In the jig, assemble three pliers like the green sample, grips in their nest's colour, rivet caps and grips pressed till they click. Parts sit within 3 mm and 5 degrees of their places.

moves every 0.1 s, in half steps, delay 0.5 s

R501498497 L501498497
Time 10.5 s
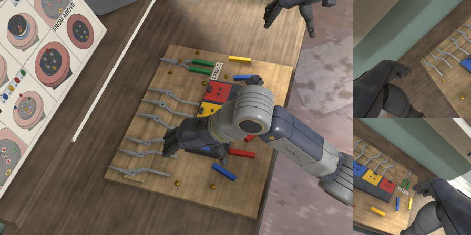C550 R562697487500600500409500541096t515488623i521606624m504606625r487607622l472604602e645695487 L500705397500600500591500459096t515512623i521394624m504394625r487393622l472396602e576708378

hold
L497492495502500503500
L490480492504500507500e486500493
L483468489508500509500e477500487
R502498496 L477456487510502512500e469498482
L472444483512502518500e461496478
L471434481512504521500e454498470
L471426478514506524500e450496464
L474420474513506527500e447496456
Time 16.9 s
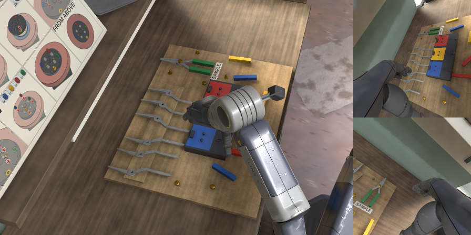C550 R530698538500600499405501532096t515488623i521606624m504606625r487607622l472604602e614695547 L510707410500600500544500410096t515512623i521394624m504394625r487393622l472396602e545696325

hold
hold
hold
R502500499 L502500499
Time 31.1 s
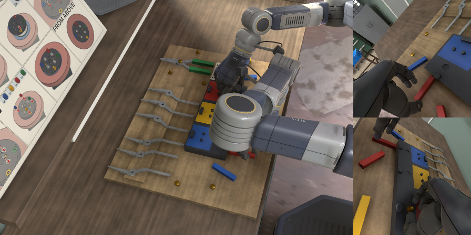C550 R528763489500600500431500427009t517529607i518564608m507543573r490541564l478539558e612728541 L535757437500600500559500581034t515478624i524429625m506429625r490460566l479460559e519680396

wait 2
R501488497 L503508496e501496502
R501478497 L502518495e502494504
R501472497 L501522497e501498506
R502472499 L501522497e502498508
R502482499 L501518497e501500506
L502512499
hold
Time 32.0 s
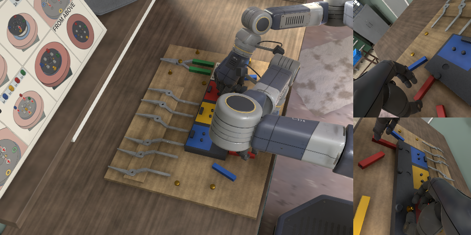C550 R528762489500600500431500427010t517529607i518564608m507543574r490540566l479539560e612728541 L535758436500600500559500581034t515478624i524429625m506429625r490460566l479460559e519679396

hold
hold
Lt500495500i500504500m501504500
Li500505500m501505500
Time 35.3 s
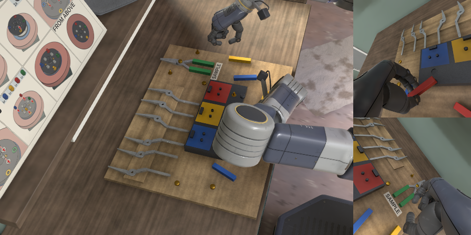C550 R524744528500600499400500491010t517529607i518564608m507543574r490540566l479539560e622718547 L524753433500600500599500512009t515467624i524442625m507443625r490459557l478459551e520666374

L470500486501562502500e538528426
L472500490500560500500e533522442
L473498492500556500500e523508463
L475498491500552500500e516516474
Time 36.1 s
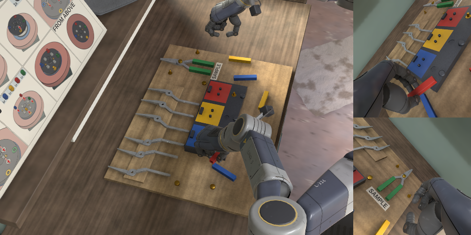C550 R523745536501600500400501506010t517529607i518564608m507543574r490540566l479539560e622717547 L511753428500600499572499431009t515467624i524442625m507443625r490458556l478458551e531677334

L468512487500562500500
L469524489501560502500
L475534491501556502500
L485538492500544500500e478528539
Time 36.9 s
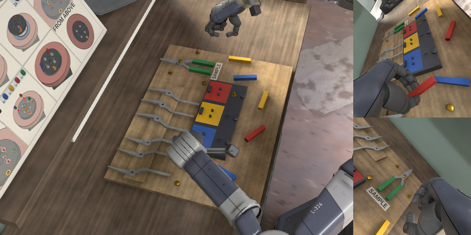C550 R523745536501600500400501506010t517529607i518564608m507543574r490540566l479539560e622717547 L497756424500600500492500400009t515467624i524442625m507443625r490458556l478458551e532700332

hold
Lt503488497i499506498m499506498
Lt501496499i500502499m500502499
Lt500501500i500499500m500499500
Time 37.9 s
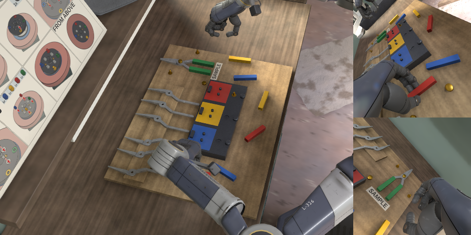C550 R523745536501600500400501506010t517529607i518564608m507543574r490540566l479539560e622717547 L495763423500600500468500405011t515468625i524441625m507443625r490457556l478458551e529705338

Lt500501500l500501503
L502498499r500500502l500500503
L502490499l500500502
L502480499t500499500r500500502
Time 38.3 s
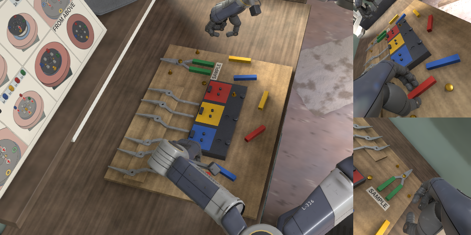C550 R523745536501600500400501506010t517529607i518564608m507543574r490540566l479539560e622717547 L495763423500600500468500405021t515472625i524436625m507436625r490458557l478459553e529705338

L502474499r500500502
L502474499r500500502l501500501
L502482499t500499500r500500502
hold
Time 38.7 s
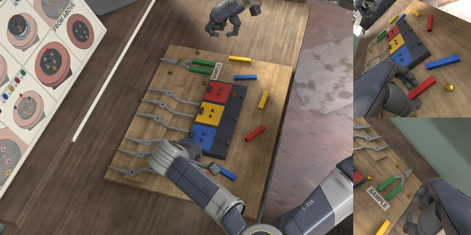C550 R523745536501600500400501506010t517529607i518564608m507543574r490540566l479539560e622717547 L495763423500600500468500405024t515474625i524435625m507434625r490459562l478460557e529705338

Lr500501501l500501501
Lr500501501
L504496500500498500500
L515476510500490500500
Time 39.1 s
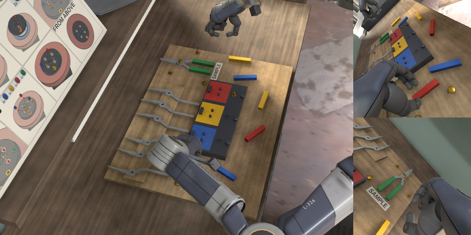C550 R523745536501600500400501506010t517529607i518564608m507543574r490540566l479539560e622717547 L495758423500600500468500405023t515473625i524435625m507434625r490459564l478460559e529703338

L527458526500478500500e499466494
L548468552500460500500e499460494
L565488568500448500500e496454500
L568498568500450500500e485440519
L561500560500454500500e481422533
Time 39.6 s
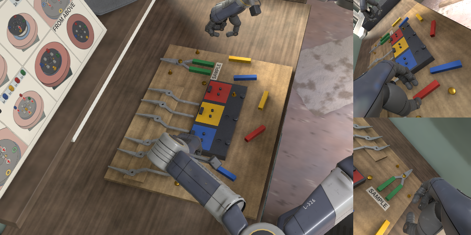C550 R523745536501600500400501506010t517529607i518564608m507543574r490540566l479539560e622717547 L496757424500600500470500405023t515472625i524435625m507434625r490460566l478461560e529703337

L557500556502456499500e478428552
L556500554502458499500e476468558
R502496499 L554498555502460499500e473512555
L558498558502456499500e467550567
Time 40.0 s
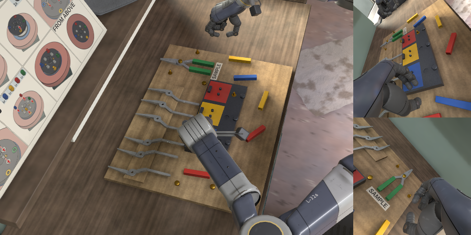C550 R523745536501600500400501506010t517529607i518564608m507543574r490540566l479539560e622717547 L505752434500600499495499400023t515472625i524435625m507434625r490460566l478461560e528694336

L565498568500448500500e464554607
L570498576501440502500e467540644
L574498581501438502500e482520668
L574498581503440501500e507514677
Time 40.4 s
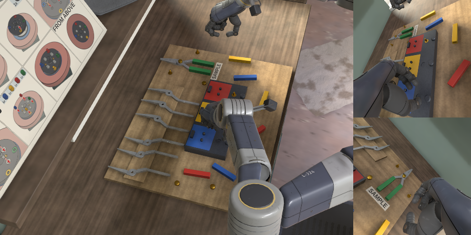C550 R523745536501600500400501506010t517529607i518564608m507543574r490540566l479539560e622717547 L517752447500600499527499404023t515472625i524434625m507434625r490460566l478461560e524681346

L575498578501440502500e528516677
L568506566500448500500e543506654
L548524545500464500500e537508600
L526530523500480500500e523514551
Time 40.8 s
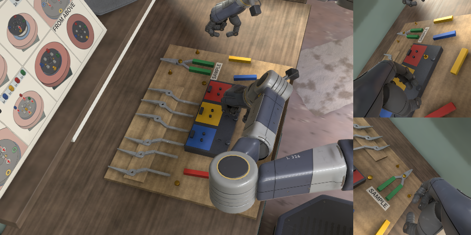C550 R523745536501600500400501506010t517529607i518564608m507543574r490540566l479539560e623717547 L533752464500600499565499424023t515472625i524434625m507434625r490460566l478461560e516690368

L510520506
hold
L501498497
hold
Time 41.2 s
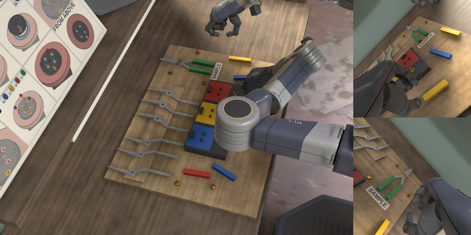C550 R523745536501600500400501506010t517529607i518564608m507543574r490540566l479539560e622717547 L548753480500600500590500456023t515472625i524434625m507434625r490460566l478461560e521693405

L501502497
L498510496501498502500
L498518496
L501524497502500499500
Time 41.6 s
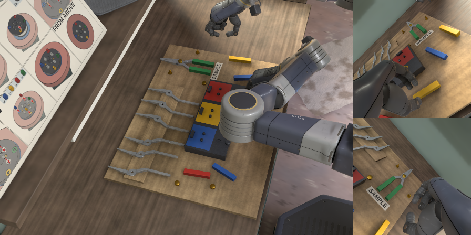C550 R523745536501600500400501506010t517529607i518564608m507543574r490540566l479539560e622718548 L550757482500600500592500462023t515472625i524434625m507434625r490460566l478461560e524695412

L501522497
L501516497
L501508497
hold
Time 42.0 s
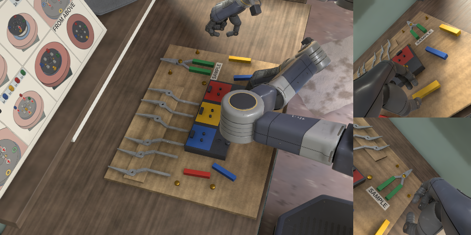C550 R523745536501600500400501506010t517529607i518564608m507543574r490540566l479539560e622718548 L549758482500600500593500462023t515472625i524434625m507434625r490460566l478461560e524695412

L501500497
hold
hold
hold
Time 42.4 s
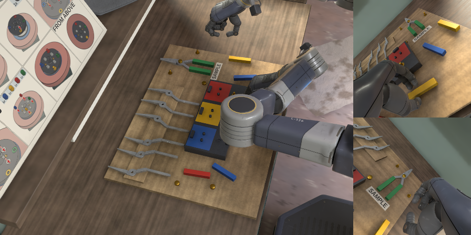C550 R523745536501600500400501506010t517529607i518564608m507543574r490540566l479539560e622718548 L549763482500600501592500462023t515472625i524434625m507434625r490460566l478461560e524698412

Lt500497500i500503500m500503500
Lt500494500i500505500m500505500
Li500505500m500505500
Lt500495500i500505500m500505500
Lt500495500i500505500m500505500
Lt500499500i499506500m500506500
Lt501494498i499502499m500502499
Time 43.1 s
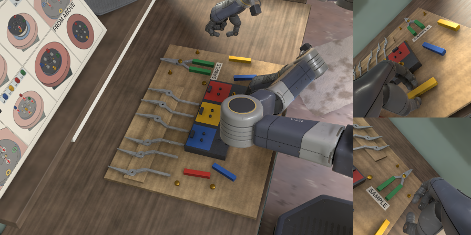C550 R523745536501600500400501506010t517529607i518564608m507543574r490540566l479539560e622718548 L549763482500600501592500462020t515471625i524436625m507436625r490460566l478461560e524699412

Lt501488496i499504498m499504497r500499498l501499498
Lt502482494i499505497m499505496r500500497
L502490499500502500500t502485495l501499497
L502478499500504500500t502485495i498508497m500507497r500500497
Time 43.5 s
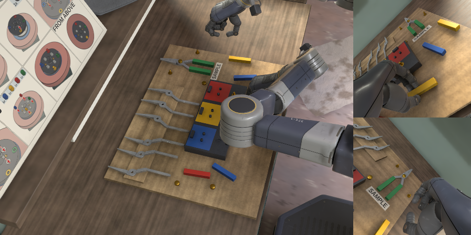C550 R523745536501600500400501506010t517529607i518564608m507543574r490540566l479539560e622718548 L549763482500600501592500462011t515467625i524441626m507441626r490460566l478461560e524698412

L502476504500518500500r500500497l501500498e496476493
L507480512500534500500l500500498
L508488520500548500500r500500497l500500498
L511496526500558500500
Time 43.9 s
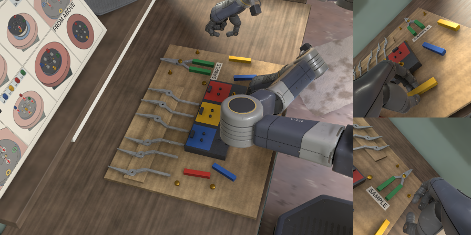C550 R523745536501600500400501506010t517529607i518564608m507543574r490540566l479539560e622718548 L549763482500600500592500462009t515465624i524441625m506441625r490460564l479461558e524698412

L510498528500564500500r500499497l500499498e486490469
L511498530502566499500e487486471
L511498530502566499500e490490476
L510498528502566499500t501485495r500499498l500499498e492494481
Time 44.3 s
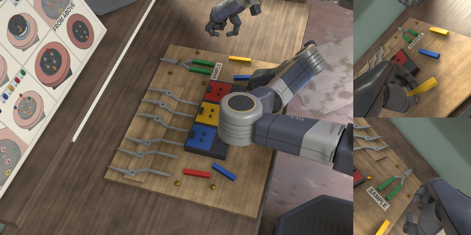C550 R523745536501600500400501506010t517529607i518564608m507543574r490540566l479539560e622717547 L550759484500600500584500446009t515465624i523441625m507441625r490460561l479460555e523694410

L510498528500564500500
L511500530500564500500
L512502532502564499500r499499499
L511506530502560499500
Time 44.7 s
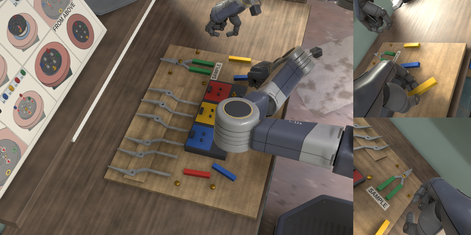C550 R523745536501600500400501506010t517529607i518564608m507543574r490540566l479539560e622717547 L552759491500600499549499413009t515465624i523441625m507441625r490459558l478459553e521692404

L508518520503548501500e507534512
L506526511503536501500e506536508
L504520503502520499500e505526504
L503508501500508500500
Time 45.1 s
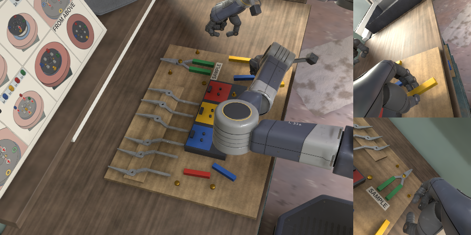C550 R523745536501600500400501506010t517529607i518564608m507543574r490540566l479539560e622717547 L554759497500600499508499400009t515465624i523441625m507441625r490458556l478458551e520692402

L502500499
hold
Lt501488496i499506498r500499500
Lt500495498i500503499m500503499
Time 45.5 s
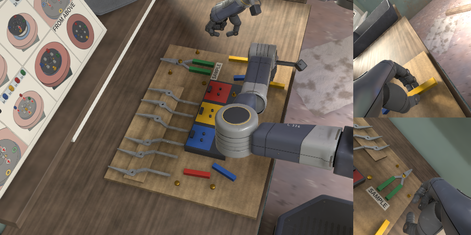C550 R523745536501600500400501506010t517529607i518564608m507543574r490540566l479539560e622717547 L556762502500600500472500404009t515465624i523441625m507441625r489458556l478458551e521698405

Lt500501500i500499500m500499500r500501500
Lt500502500i500498500m500498500r500501500
Lt500502500i500497500m500497500
Lt500503500i500496500m500496500
Lt500505500i500495500m500495500r500500503l500501501
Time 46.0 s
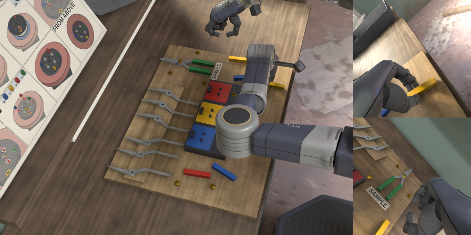C550 R523745536501600500400501506010t517529607i518564608m507543574r490540566l479539560e623717547 L556763502500600500468500405009t515465624i523441625m507441625r489458556l478458551e522699405

Lr500501503l501502505
Lt501502500r500501507l500501504
Ll500501503
Ll500500502
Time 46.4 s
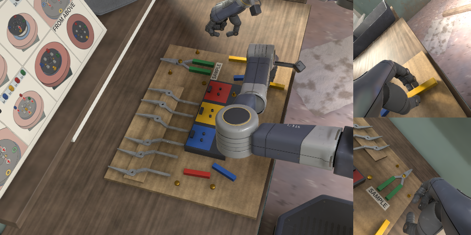C550 R523745536501600500400501506010t517529607i518564608m507543574r490540566l479539560e623717547 L556763502500600500468500405014t514468624i524439625m507438625r490458556l478458551e522699405

L501490497r500500502
L501482497r500500502l501500502
L501474497r500500502
L501472497l501500502
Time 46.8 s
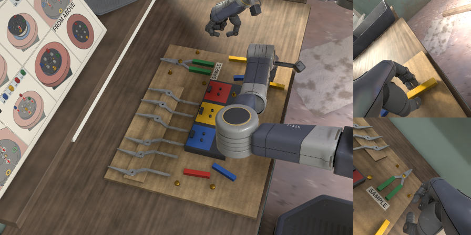C550 R523745536501600500400501506010t517529607i518564608m507543574r490540566l479539560e623717547 L556763502500600500468500405023t515472624i524434625m507434625r490459561l478460555e522699405

L501480497
hold
Ll500501501
hold
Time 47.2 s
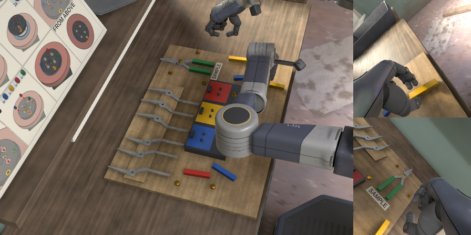C550 R523745536501600500400501506010t517529607i518564608m507543574r490540566l479539560e623717547 L556761502500600500468500405023t515472624i524434625m507434625r490459565l478460557e522699405

R499498498 L501498497t500498500i500502500m499503500
R480502504 L490480489t500497500i500501500m499502500
R453506514 L473458478t500499500e490480476
R432514520 L447464460t500497499i500501499m500501499e483486450
R424524522501500502500 L423484443t499500500i500501500m500501500e482506435
R433540519 L412498436t500496499i500502500m500502499e484516427
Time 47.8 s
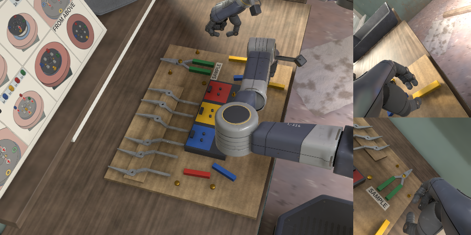C550 R523745536501600500400501506010t517529607i518564608m507543574r490540566l479539560e623717547 L556758502500600500468500405023t515472624i524434625m507434625r490459566l479461559e521697405

R453554514 L411500434t501492498i499504500m500504499r500500498l501499498e489516427
R474556507 L413498433t500501500i500500501m500500501r500500501l501500500e493516431
R490550503 L413498433t500504501i500499500e497516438
R498530501 L412498436m500498501l500500501e500514448
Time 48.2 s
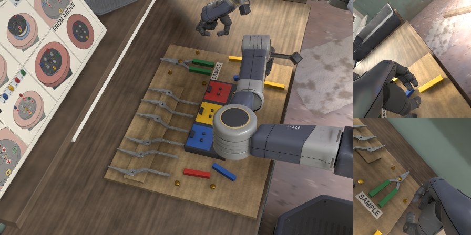C550 R514747539501600500400501506010t517529607i518564608m507543574r490540566l479539560e614716547 L550752498500600500468500405018t515470624i524436625m506436625r490459566l478461560e519694399

R502510499 L412500436e503516453
L411500434e504514457
L411500434e505510466
R501498497 L412500436e504504473
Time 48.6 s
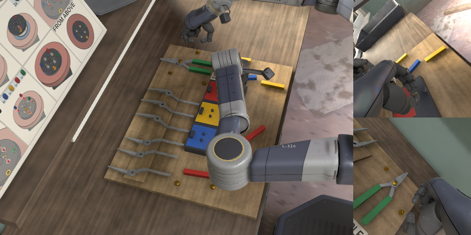C550 R503758543501600500400501506010t517529607i518564608m507543574r490540566l479539560e606718544 L530752484500600500468500405010t516464623i523439625m506439624r490459565l479461558e516697382

L412498436
L410498437
L413500437
L435516450
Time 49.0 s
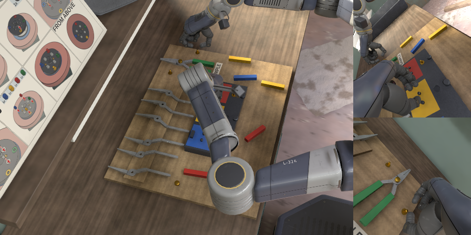C550 R502762543500600500400500506010t517529607i518564608m507543574r490540566l479539560e606721543 L510752470500600500468500405018t515470624i523437625m506437625r490459566l479461559e517700371

L462532470e500510509
L484528486
hold
hold
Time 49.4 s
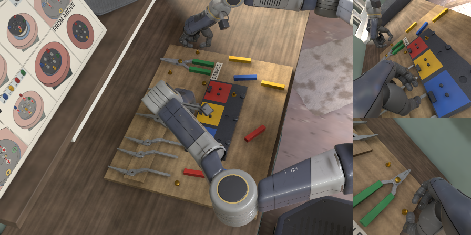C550 R502762543500600500400500506010t517529607i518564608m507543574r490540566l479539560e606721543 L492752458500600500468500405018t515470624i523437625m506437625r490459566l479461559e518702366

hold
R504508498
R506516499
R504520500
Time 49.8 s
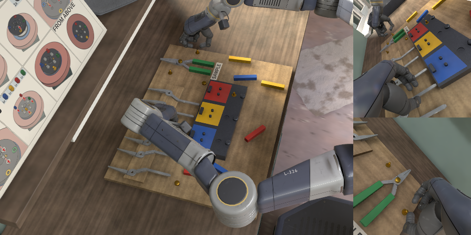C550 R502762543500600500400500506010t517529607i518564608m507543574r490540566l479539560e606721543 L480757448501600500468500405018t515470624i523437625m506437625r490459566l479461559e518704366

R502518499
R502514499
R502510499
hold
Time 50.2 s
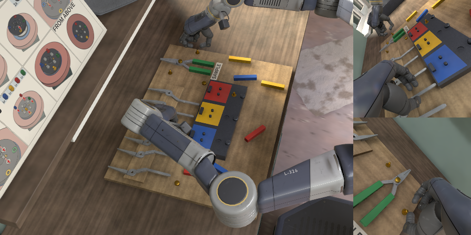C550 R502762543500600500400500506010t517529607i518564608m507543574r490540566l479539560e606721543 L480757448500600500468500405018t515470624i523437625m506437625r490459566l479461559e518704366

hold
hold
Rt501505500i501495500
hold
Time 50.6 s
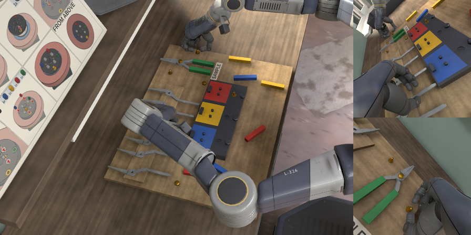C550 R503767543500600500400500506010t517529607i518564608m507543574r490540566l479539560e607723542 L480757449500600500468500405018t515470624i523437625m506437625r490459566l479461559e518704366

Ri500495500
Ri500495500
Rt499501499i500495500
Rt500502500i501495500
Rt500503500i501495500
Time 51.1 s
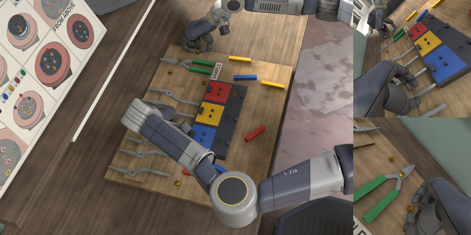C550 R503767543500600500400500506008t517530607i518563608m507543574r490540566l479539560e607724542 L480757449500600500468500405018t515470624i523437625m506437625r490459566l479461559e518704366

Rt500503500
Rt500500499i500499499
Rt500502497i500497497m500500497r500501498l500500498
Rt501503497i501496497r500500497
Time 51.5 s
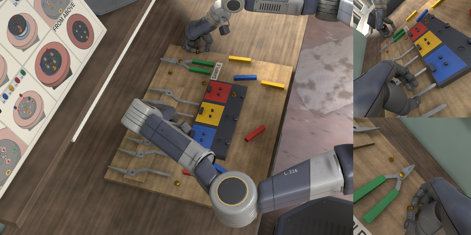C550 R503767543500600500400500506000t518535607i518556608m507543574r490540566l479539560e607724542 L480757449500600500468500405018t515470624i523437625m506437625r490459566l479461559e518704366

Rt501505498i501495498m500500497l501500497
R501492497m500500497r500500497
R501482497m500500497r500500497l501500498
R503466496500498500500m500500497r500500497l500500498
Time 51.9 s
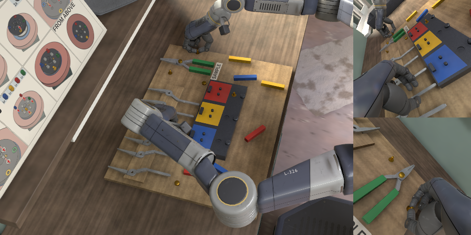C550 R503767543500600500400500506000t517536607i519554609m507543575r490540566l479539560e607724542 L480757449500600500468500405018t515470624i523437625m506437625r490459566l479461559e518704366

R503450496500496500500m500500497r500500497l500500498
R508450476500490500500e496476509
R515460442500480500500m500500497r500501497l500501498e501484506
R522478416500474500500e503498501
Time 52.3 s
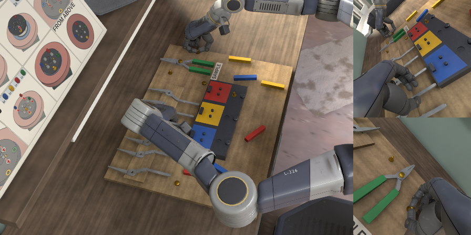C550 R503767543500600500400500506000t518536606i519553608m507544571r490540563l479539557e607723542 L480757449500600500468500405018t515470624i523437625m506437625r490459566l479461559e518704366

R523490402500470500500m500500497l500501498e501508497
R524498399500468500500e497510495
R526500398499466498500m500501498r499501499l500501498e495510494
R525498397497466499500e489510492
